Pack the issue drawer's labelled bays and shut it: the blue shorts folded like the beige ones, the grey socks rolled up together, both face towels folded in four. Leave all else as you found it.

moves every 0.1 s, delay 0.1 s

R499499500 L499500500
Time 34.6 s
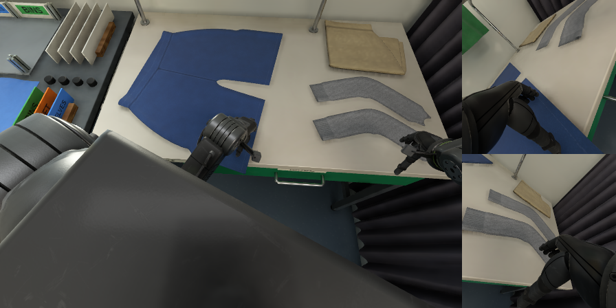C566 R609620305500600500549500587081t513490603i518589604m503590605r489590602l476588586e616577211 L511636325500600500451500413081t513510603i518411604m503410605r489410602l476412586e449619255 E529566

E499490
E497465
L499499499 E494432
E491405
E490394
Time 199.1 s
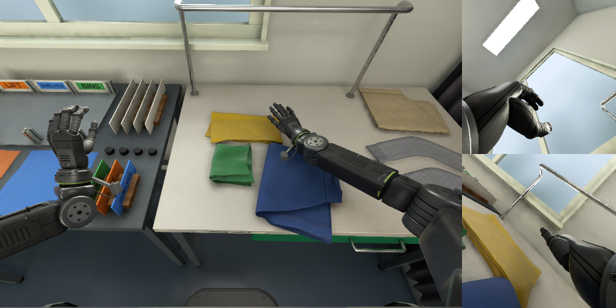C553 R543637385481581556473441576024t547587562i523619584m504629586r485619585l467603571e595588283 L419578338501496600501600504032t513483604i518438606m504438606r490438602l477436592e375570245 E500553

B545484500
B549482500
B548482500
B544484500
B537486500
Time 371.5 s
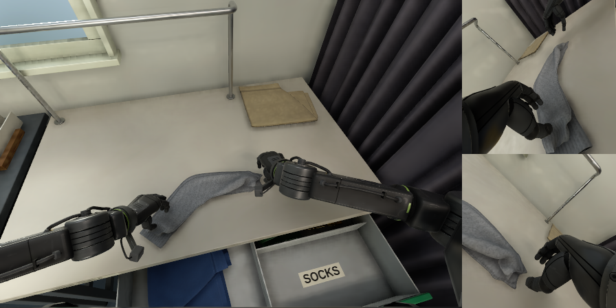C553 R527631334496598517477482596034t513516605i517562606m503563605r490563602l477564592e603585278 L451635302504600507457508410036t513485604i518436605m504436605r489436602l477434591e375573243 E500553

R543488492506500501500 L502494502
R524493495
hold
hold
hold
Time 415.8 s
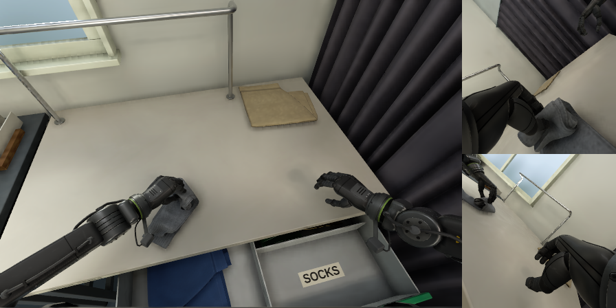C553 R562625313471588537445453569035t513516604i517563606m503563605r490563602l477564592e629552240 L464636321539581545448559438007t511477605i516458605m503458607r489460603l477460592e387595234 E500553

L492510487510492492500
L491509484509492494500
L490509483507492495500
L492506487505494497500
hold
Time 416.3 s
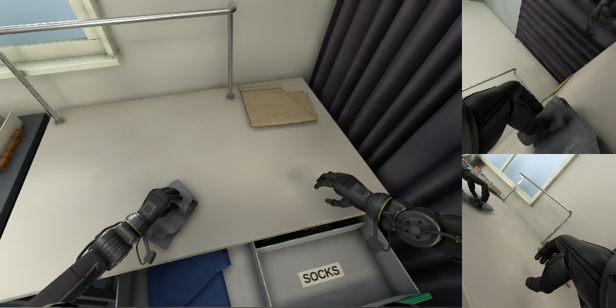C553 R562625313471588537445453569035t513516604i517563606m503563605r490563602l477564592e629552240 L461640316541569560461573443007t511477605i516458605m503458607r489460603l477460592e397603217 E500553

hold
hold
hold
hold
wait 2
L497499496498499501500
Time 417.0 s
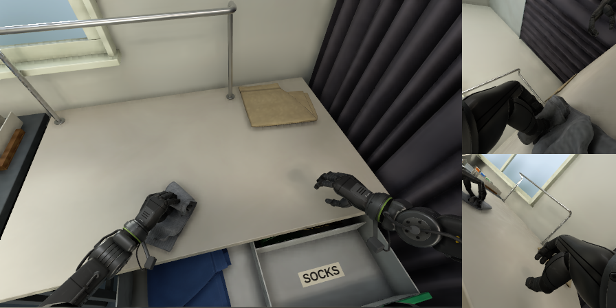C553 R562625313471588537445453569035t513516604i517563606m503563605r490563602l477564592e628552240 L459640315540567562464574444007t511477605i516458605m503458607r489460603l477460592e399604214 E500553

L495499492497499502500
L494498490496499503500
L494498489495499503500
hold
L497499495
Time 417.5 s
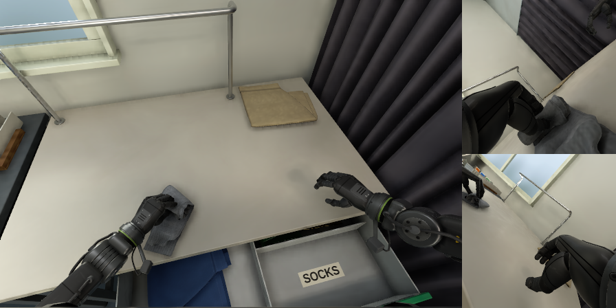C553 R562625313471588537445453569035t513516604i517563606m503563605r490563602l477564592e629552240 L457640312537571560462570440007t511477605i516458605m503458607r489460603l477460592e398601212 E500553

hold
L499500499
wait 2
L499499500495500503500t502485497i501507498m501504498r500499500l499498500
L499499500489500507500t502496499i502493501m500491500r499490501l497491502
L499498499485500509500t502509500i501479501m500479500r499476501l498476501
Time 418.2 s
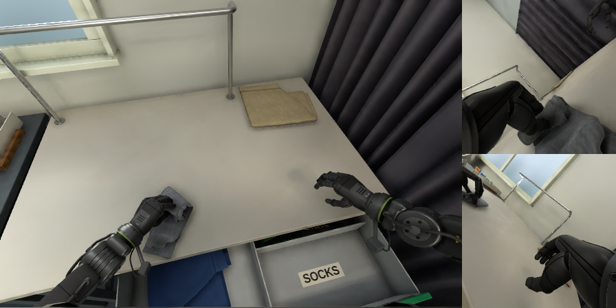C553 R562625313471588537445453569035t513516604i517563606m503563605r490563602l477564592e629552240 L457640311536573558461568438007t511478605i517458605m503458607r489460603l477460592e397600211 E500553

L499498498483500510500t501514499i500477500m500478499r500476500l500475500
L498498497483500511500t500515499i499481498m501484498r501485499
L498497496482500511500t500508499i500488498m501490498r501492498l501491499
L498497495482500511500t500502500i500495499m500495499r501495499l501494499
L497497495482500511500l501496499
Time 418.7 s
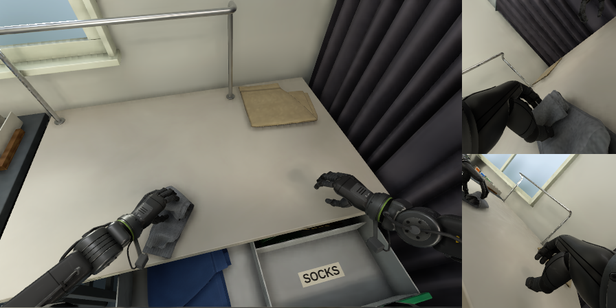C553 R562625313471588537445453569035t513516604i517563606m503563605r490563602l477564592e629552240 L456640310525589539453546425047t512491604i517432605m504433605r489434603l476432593e390595218 E500553

L495498493481500512500
L494498491480500513500r500499500
L494498490480500513500
L494498490481500511500
L495496491485500509500
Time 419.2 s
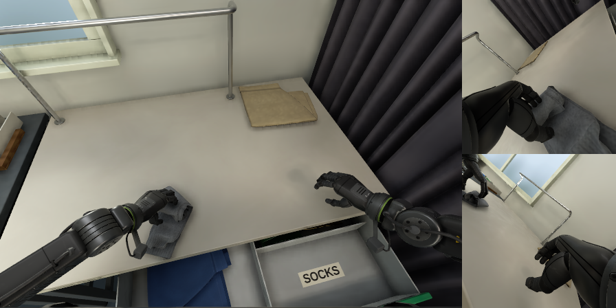C553 R562625313471588537445453569035t513516604i517563606m503563605r490563602l477564592e629552240 L454639307508599513448516416049t512491604i517430605m503430605r490430602l477428592e384591230 E500553

L496494493489501507500i500501501
L498488495492501505500
L499484497494500503500
L502480503496500502500i500501500
L506479510497501502500
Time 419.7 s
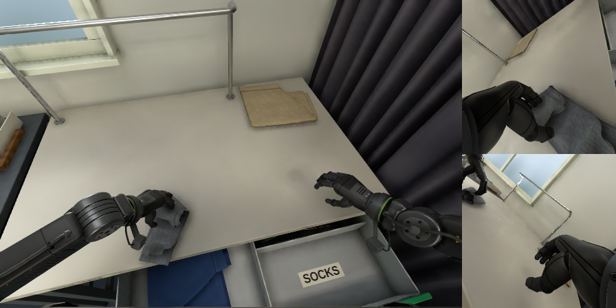C553 R562625313471588537445453569035t513516604i517563606m503563605r490563602l477564592e629552240 L452636304498600497447496415048t512491604i517430606m503430605r490430602l477428592e383590237 E500553

L510480518497502502500
L514484523e515513534
L515490525498502502500e514509537
L516495526498502502500e513505538
L516499526498503501500e513501538
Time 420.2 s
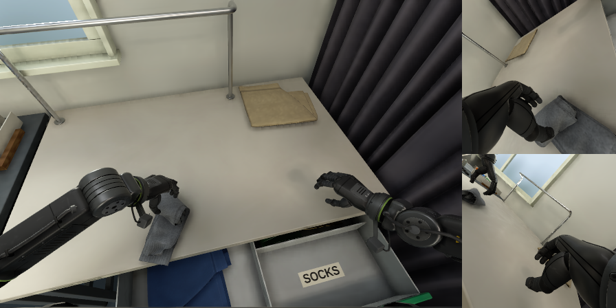C553 R562625313471588537445453569035t513516604i517563606m503563605r490563602l477564592e629552239 L456629311495600492446491416048t512491604i517431606m503430605r490430602l477428592e387594248 E500553

L515501525498503501500e513500535
L511501518e509499525
hold
hold
hold
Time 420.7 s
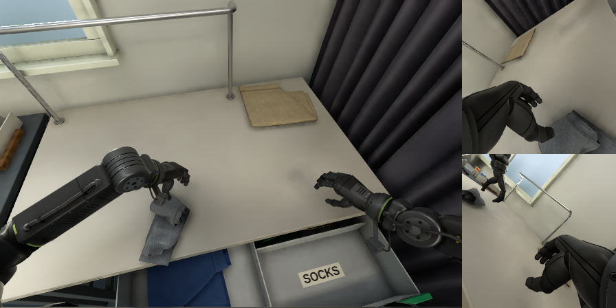C553 R562625313471588537445453569035t513516604i517563606m503563605r490563602l477564592e628552239 L462629319493599490444488418048t512491604i517431606m503430605r490430602l477428592e392594261 E500553

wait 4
L499500500
hold
hold
L499500499
hold
hold
L498510492495503504500t500497500i500501500r500501500l500501500e498494506
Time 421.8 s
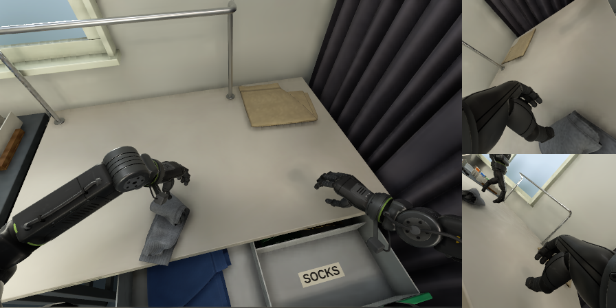C553 R562625313471588537445453569035t513516604i517563606m503563605r490563602l477564592e629552239 L462630320493599490444488418048t512491604i517431606m503430605r490430602l477428592e392594261 E500553

L497520486490505507500t500492499i500503499m500502500e497489512
L496526485490505508500t500498500i500501500m500501501e496488513
L496525488492503506500t500502500i500499500e497490511
L497522492e498493507
L498520496e499496504
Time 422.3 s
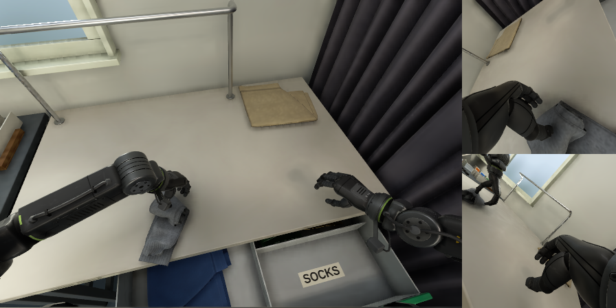C553 R562625313471588537445453569035t513516604i517563606m503563605r490563602l477564592e629552239 L460638315485597480441475423044t512488604i517432605m503431606r490431602l477429592e391590264 E500553

L499517498
L500514499
L500509499
hold
hold
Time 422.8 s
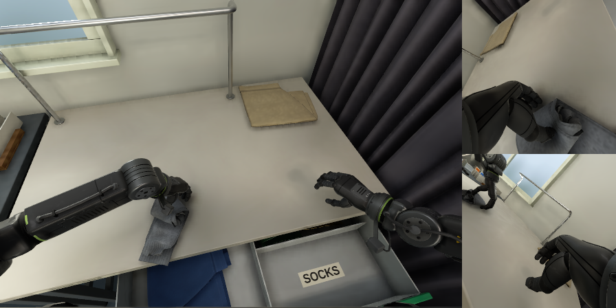C553 R562625313471588537445453569035t513516604i517563606m503563605r490563602l477564592e628552239 L460644315484596479441474424047t513491604i517431605m503431606r490431602l477429592e391590265 E500553

hold
L498502498499500501500t500496500i500503500m500503499r500503500l500503500
L497501497497500502500t500494500i500505500m500506499r500505500l500505500
L497501497496500503500m500505500r500505500l500505500
L497501497495500504500t500495500i500505500m500505500r500505500l500505500e502496509
L498502496495500504500t500496500i500505500m500505500r500505500l500505500
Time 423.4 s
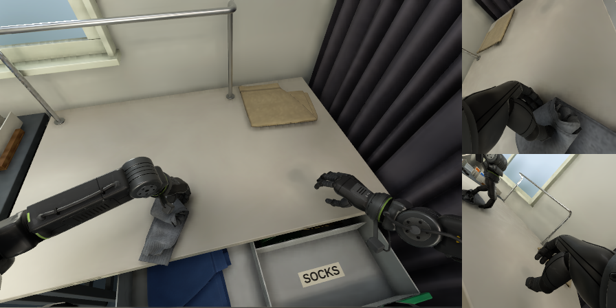C553 R562625313471588537445453569035t513516604i517563606m503563605r490563602l477564592e628552239 L460644314481595476442469424039t513488604i517436605m503436605r490436602l477434592e391590266 E500553

L497501497495500504500t500496500i500505500m500505500r500505500l500505500e502493511
L497502496t500496500i500505500m500505500r500505500l500505500
L497502496t500496500i500505500m500505500r500505500l500505500e498492506
L497502495t500496500i500505500m500505500r500505500l500505500e496492503
L497502495t500496500i500506500m500505500r500505500l500505500e496492503
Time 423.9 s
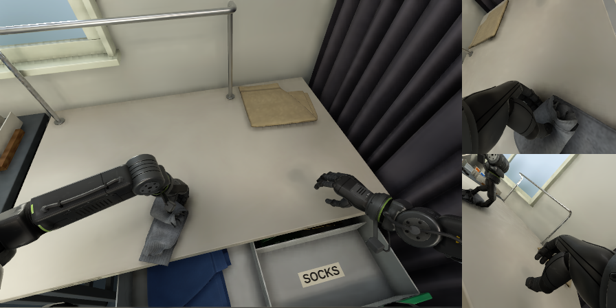C553 R562625313471588537445453569035t513516604i517563606m503563605r490563602l477564592e628552239 L459644313477593471444463426027t513484604i517444605m503444605r490444602l477442592e392588269 E500553

L497503496t500496500i500506500m500505500r500505500l500505500
L496503496t500495500i500506500m500505500r500506500l500505500
Li500506500m500505500r500506500l500505500
Lt500499500i500507499m500506499r500506500l500505500
Li500508499m500506499r500506500l500505500
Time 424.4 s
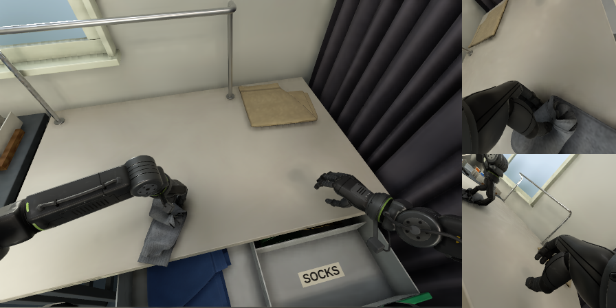C553 R562625313471588537445453569035t513516604i517563606m503563605r490563602l477564592e628552239 L458644312477593471444463426019t513482604i517451606m503451606r490452603l477450592e390586270 E500553

Li500507499m500506500r500506500l500505500
Li500506499m500505500r500506499l500505500
L499502498500500500500i500506498m500506500r500505499l500506500
Lm500506499
Lt500490499i500503499m501502499
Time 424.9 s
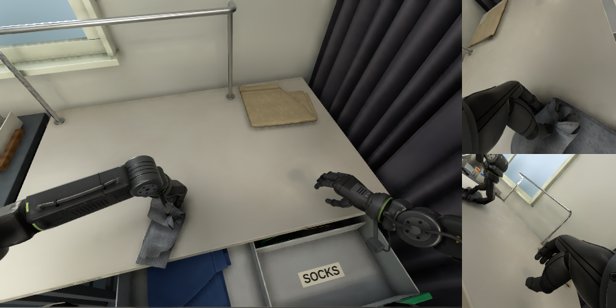C553 R562625313471588537445453569035t513516604i517563606m503563605r490563602l477564592e628552239 L458644312477593470444463426015t513486605i518459605m503458606r489460602l476458592e390586270 E500553

L499502498t500484498i499504499m501502498
Lt501480497i499507498m501503498r500501500
Lt501481496i499508497m500504498
Lt501481496m500505498
hold
Li499507497
hold
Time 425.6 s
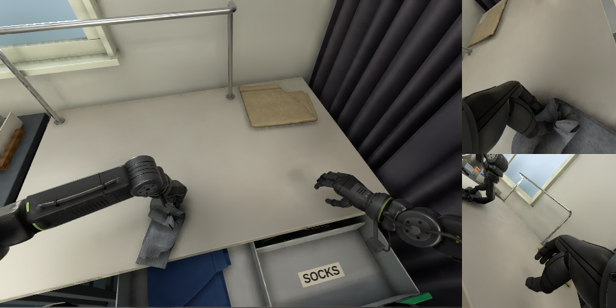C553 R562625313471588537445453569035t513516604i517563606m503563605r490563602l477564592e628552240 L458644312477593470444462426010t513483605i517461604m503460605r489461602l477460592e390586270 E500553

Lt501481496i500507497
L500500499
L502495502501500498500
L505491505502500498500t501481496m501505498e500494506
L508490509503500497500e501492510
L511492511504500497500t500482496e504494512
L514494514504501497500t500482496m500505498
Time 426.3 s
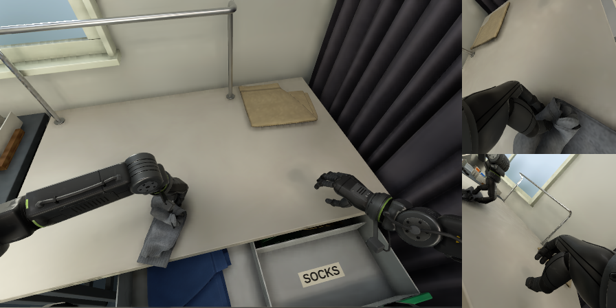C553 R562625313471588537445453569035t513516604i517563606m503563605r490563602l477564592e629552239 L459642313478593471443464426008t514481605i519460605m504460606r489461602l477460592e390584272 E500553

L516496516504501497500
L519497518
L521497521503500498500m500506497
L524497523504501497500
L526498526504501497500
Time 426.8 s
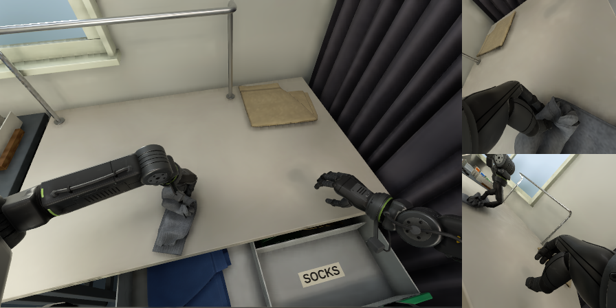C553 R562625313471588537445453569035t513516604i517563606m503563605r490563602l477564592e629551239 L467640321481595476441469425008t514480605i519460605m503460606r489461602l477460592e395585277 E500553

L529499528504501497500
L527499526504501497500t500482495
L518499517
L509499507
hold
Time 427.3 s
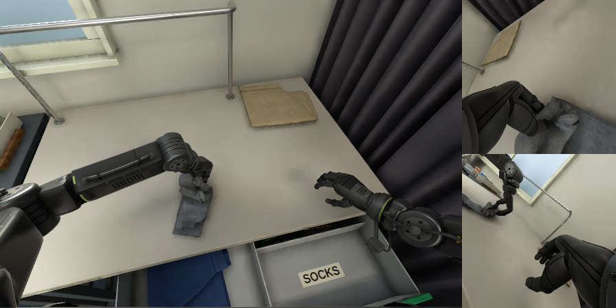C553 R562625313471588537445453569035t513516604i517563606m503563605r490563602l477564592e628551239 L477640331485597480439475425007t514480605i519460605m503460606r489461602l477460592e405588284 E500553

hold
hold
L499496497505496496500
L498492495511492492500
L497490492515489490500
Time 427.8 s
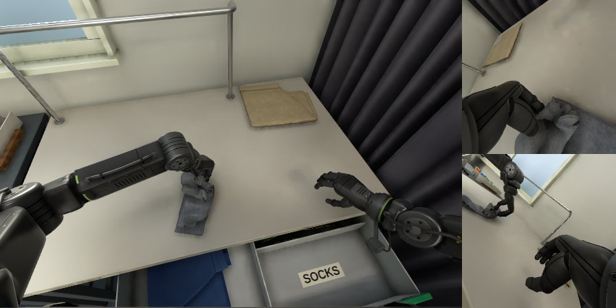C553 R562625313471588537445453569035t513516604i517563606m503563605r490563602l477564592e628551239 L478640332486597482440477424007t514480605i519459605m503460606r489461602l477460592e405588284 E500553

L496489490517489489500
L496490489517489489500
L497492487517490490500t500483496
L497493486517490490500
L497494484517490491500
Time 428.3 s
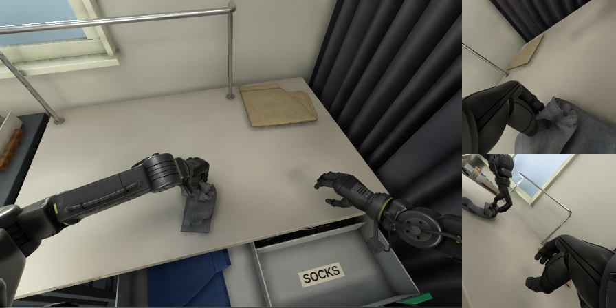C553 R562625313471588537445453569035t513516604i517563606m503563605r490563602l477564592e629551239 L478636329502600504451504413007t514479605i519459605m503460606r489461602l477460592e397591273 E500553

L497495483518490491500
L496497483518490492500
L497499483519491492500
L497501484519491493500t501483496e500515464
L498503484520491493500e504516463
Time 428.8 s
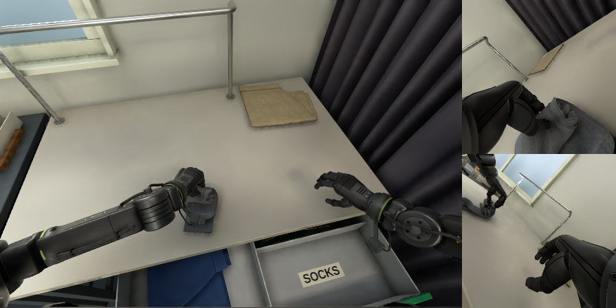C553 R562625313471588537445453569035t513516604i517563606m503563605r490563602l477564592e629552239 L477634324511595529465531412007t513479605i519459605m503460606r489461602l477460592e394597259 E500553

L498505484520490494500e507517463
L498507484520491494500
L497508484519491495500
L497509483518492496500
L497509482517493497500
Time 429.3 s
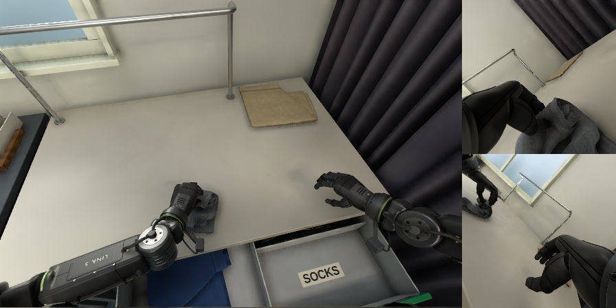C553 R562625313471588537445453569035t513516604i517563606m503563605r490563602l477564592e628552240 L476636318514582555480557420007t513478605i519459605m503460606r489461602l477460592e396604244 E500553

L498510481516494497500
L498510481514495497500
L498507486510496498500
hold
L499502497
